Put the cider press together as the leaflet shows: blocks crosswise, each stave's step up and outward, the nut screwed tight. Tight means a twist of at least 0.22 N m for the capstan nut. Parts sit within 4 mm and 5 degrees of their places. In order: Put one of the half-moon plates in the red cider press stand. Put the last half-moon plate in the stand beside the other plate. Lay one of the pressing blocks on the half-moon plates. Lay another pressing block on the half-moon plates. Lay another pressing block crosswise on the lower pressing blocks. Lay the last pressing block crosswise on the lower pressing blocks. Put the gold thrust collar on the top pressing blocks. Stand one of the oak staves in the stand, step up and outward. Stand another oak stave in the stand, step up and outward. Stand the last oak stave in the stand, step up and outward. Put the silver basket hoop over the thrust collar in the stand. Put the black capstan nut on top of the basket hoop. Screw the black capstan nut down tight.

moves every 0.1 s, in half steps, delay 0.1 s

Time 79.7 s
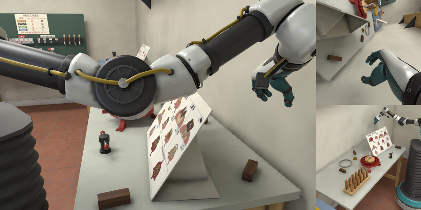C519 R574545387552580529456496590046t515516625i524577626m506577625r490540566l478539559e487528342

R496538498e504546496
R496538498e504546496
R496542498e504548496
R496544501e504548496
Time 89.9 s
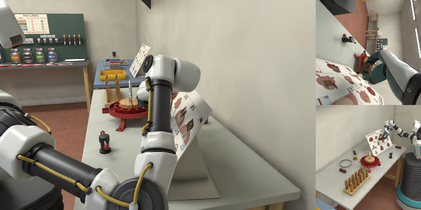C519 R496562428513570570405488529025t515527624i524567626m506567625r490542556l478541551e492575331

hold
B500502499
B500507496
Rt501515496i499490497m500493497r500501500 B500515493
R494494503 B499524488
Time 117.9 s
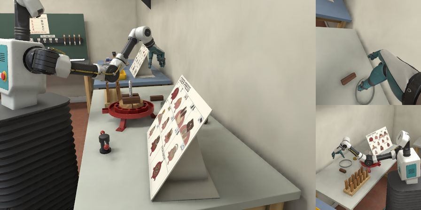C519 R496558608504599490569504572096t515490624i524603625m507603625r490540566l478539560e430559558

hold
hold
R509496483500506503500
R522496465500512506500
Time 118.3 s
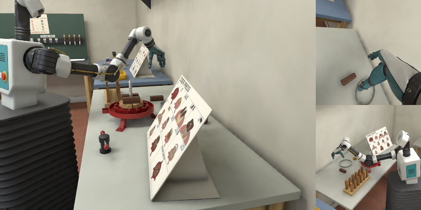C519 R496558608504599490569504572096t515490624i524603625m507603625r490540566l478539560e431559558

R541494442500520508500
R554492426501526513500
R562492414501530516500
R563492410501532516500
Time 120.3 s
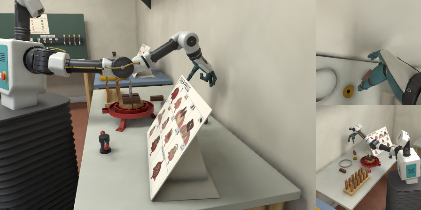C519 R552565517487593535598518488096t515490624i524603625m507603625r490540566l478539560e459547500

R497558470503522489500
R491560479502522487500
R486566485499522487500
R483572491499522487500
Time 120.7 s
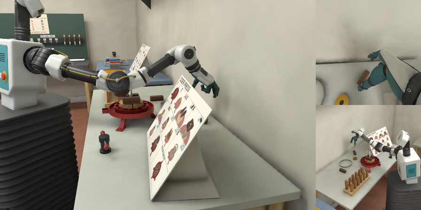C519 R553578512501593537595510472096t515490624i524603625m507603625r490540566l478539560e454562483

R483580491499524487500
R482586490496524487500
R486572491497518491500
R490550496500510494500
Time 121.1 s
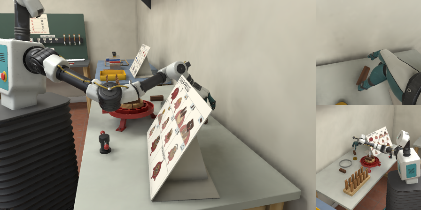C519 R551592510513593534591502458096t515490624i524603625m507603625r490540566l478539560e448568473

R494522500500504497500
R494504500499502499500
hold
hold
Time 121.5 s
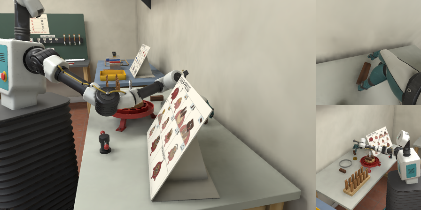C519 R551600510518593533589500454096t515490624i524603625m507603625r490540566l478539560e446571472

R497496497
hold
R497504500
R497516503
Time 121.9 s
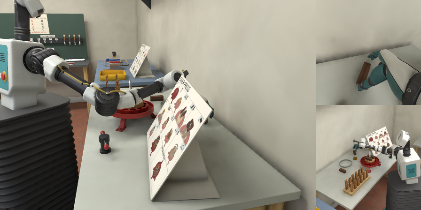C519 R551600510518593533589500454096t515490624i524603625m507603625r490540566l478539560e446572472

R496528504500498500500
R496530501
R496522498
R496508498
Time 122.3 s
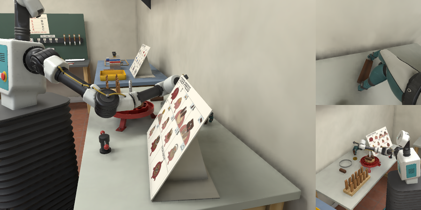C519 R551606510517593533589500455096t515490624i524603625m507603625r490540566l478539560e445574473

hold
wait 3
Rt500508501i500495500m500494500
Rt500512501i500489500m500488500
Rt500508500i500490500
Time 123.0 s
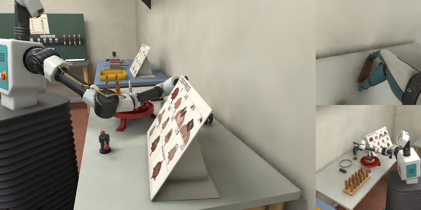C519 R551607510517593533589500455090t515495625i524599626m507600625r490540566l478539560e445575473

Rt500504500i499500500m500499500l501500499
Rt500511501i500499501m500499500r500500497l501500497
Rt500518502i500496501m500496500
Ri500493501m500493500r500500497l501500497
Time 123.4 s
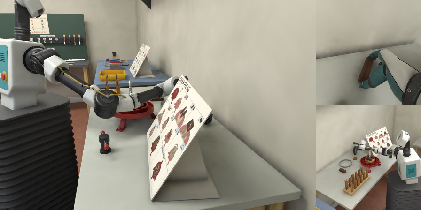C519 R551607510517593533589500455082t515500625i523596626m507596625r490540565l479539559e445575473

Rt501516501i499490501m500490500r500500497l501500497
hold
Rt501516500r500500497l500500498
Rr500501497l500500498
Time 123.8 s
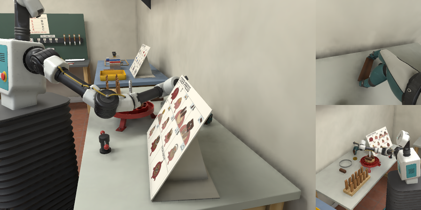C519 R551607510517593533589500455079t515501625i523595626m507596625r490540561l479539555e445575473

hold
R497492500r500501497l500501498
R497478500
R497460500
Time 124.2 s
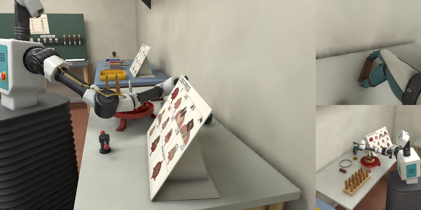C519 R551606510517593533589500455079t515501625i523595626m507595626r490541557l479540552e445574473

R498438507500504500500r500501499l500501499
R501426513499506501500
R504434518497506503500
R504454516497506503500r499501499l500501499
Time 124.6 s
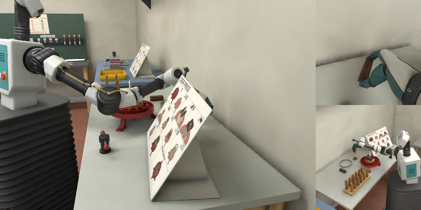C519 R551595512517593532588500452079t515501625i523595626m507595626r490542556l478541551e447572475

R498476510
hold
hold
hold
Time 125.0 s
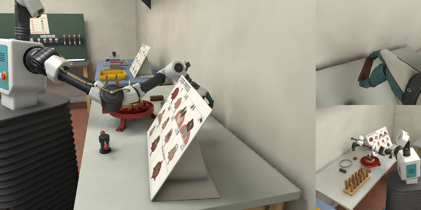C519 R552591514517594531587501450079t515501625i523595626m507595626r489543556l478542550e449571482

hold
R497488500e501494507
R497474500500500497500e498482510
R497458497e497466511
R494448497e495456515
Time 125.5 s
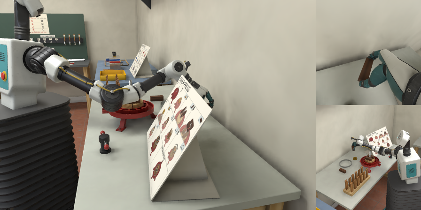C519 R552588514518593531587500450079t515501625i523595626m507595626r489543556l478542550e449568482

R496440498e498450518
R496440501e499450520
R497448500e498452518
R497454500e498452516
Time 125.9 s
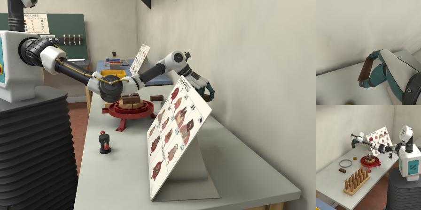C519 R552578513518593531587500450079t515501625i523595626m507595626r489543556l478542550e448560484

R497454500e497452514
R497452500e497452514
R496452498e497452511
R494456500e497452511
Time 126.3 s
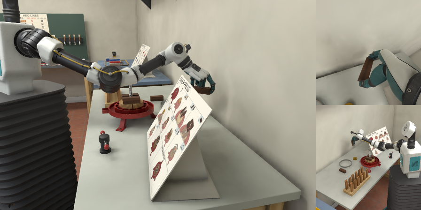C519 R552568513518593531587500450079t515501625i523595626m507595626r489543556l478542550e448551487

R494454500e497450511
R497452500e498448513
R497454500e498450513
R497456500e498450510
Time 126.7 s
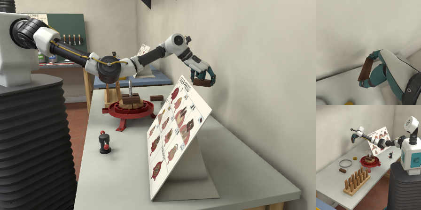C519 R552559513518593531587500450079t515501625i523595626m507595626r489543556l478542550e447538489

R496456501e498450510
R496462498e497452508
R496472498e498460507
hold
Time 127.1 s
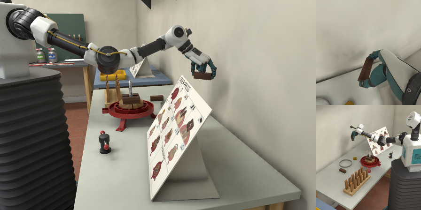C519 R552551514518593531587500450079t515501625i523595626m507595626r489543556l478542550e446529490

hold
hold
R497492500500500500500
hold
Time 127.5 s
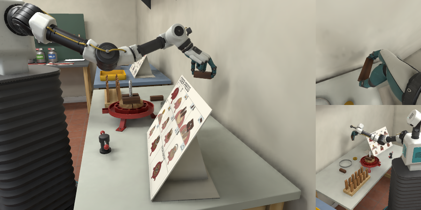C519 R552551514518593531587500450079t515501625i523595626m507595626r489543556l478542550e446529490

R494492500
B503504496
B508514488
B515525477
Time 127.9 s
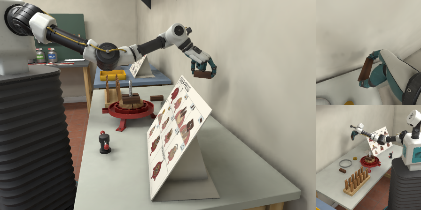C519 R552551513518593531587500450079t515501625i523595626m507595626r489543556l478542550e445529491

B522536467
B528545458
B533551452
B536555448
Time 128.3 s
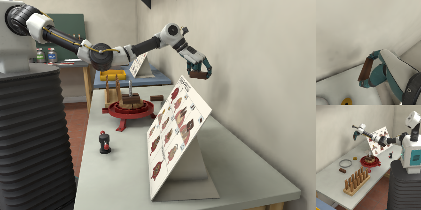C519 R543550508521593529581500441079t515501625i523595626m507595626r489543556l478542550e434529498

B536556448
B535554449
B532549453
B529544458
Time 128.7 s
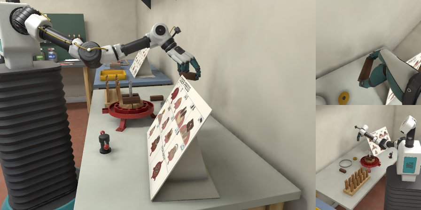C519 R532550503525593525571500430079t515501625i523595626m507595626r489543556l478542550e422529509

B523536466
B516526475
B508514487
hold
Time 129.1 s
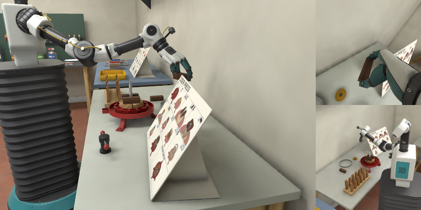C519 R525550501527594523565500424079t515501625i523595626m507595626r489543556l478542550e417528514

hold
hold
Rt502517501m499491500
hold
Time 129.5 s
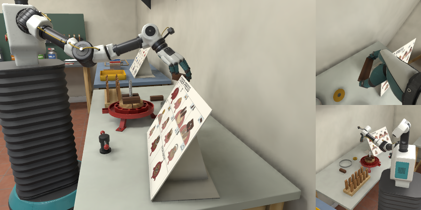C519 R524551499527593523564500423079t515501625i523595626m507595626r489543556l478542550e416529514

hold
hold
hold
hold
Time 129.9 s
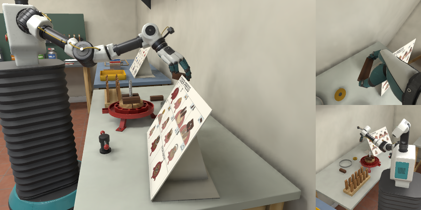C519 R524551500527593523565500424079t516501625i523595626m506595626r489543556l478542550e417529515

Rt500517500i500492501
R493496504
R480498514
R461502526500502500500
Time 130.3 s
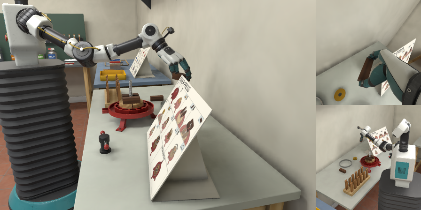C519 R524551500527593523565500424079t516501625i523595626m506595626r489543556l478542550e415530513

R438506542500504500500t499517500
R419508557500506500500
R409512567501506499500
R406512570501506499500
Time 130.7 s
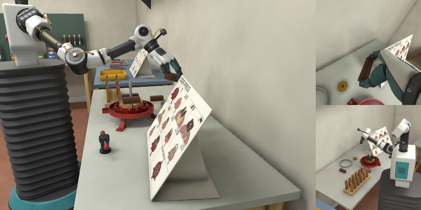C519 R511553510529593522562499421079t515501625i523595626m506595626r489543556l478542550e405538503

R403514572500506500500
R403514572501506501500
R406514573501506501500
R406514573501506501500
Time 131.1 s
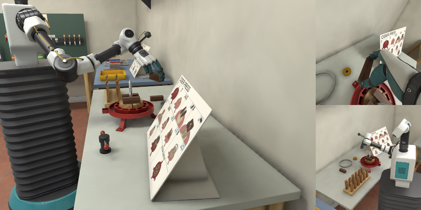C519 R492556524531593521558499419079t515501625i523595626m506595626r489543556l478542550e395546500

R405516571500506500500
R403516567500506500500
R398518553501510501500
R393520533503512500500
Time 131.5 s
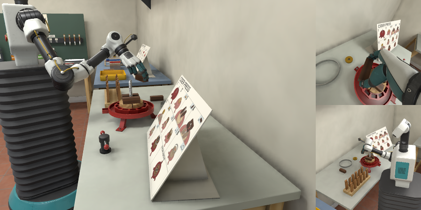C519 R473560538532593519554499416079t515501625i523595626m506595626r489543556l478542550e385560511

R394524501503516497500
R403524476503518497500
R433518456503520500500
R469512444501522501500
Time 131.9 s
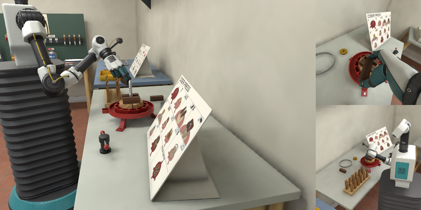C519 R452565536536592517544500410079t515501625i523595626m506595626r489543556l478542550e371563505

R507508438500522503500
R529504437498522504500
R533504444498520504500
R524510461498516504500
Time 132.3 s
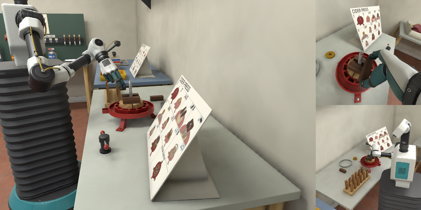C519 R454567523537592512530500404079t515501625i523595626m506595626r489543556l478542550e379541482

R513510479499510501500
hold
hold
hold
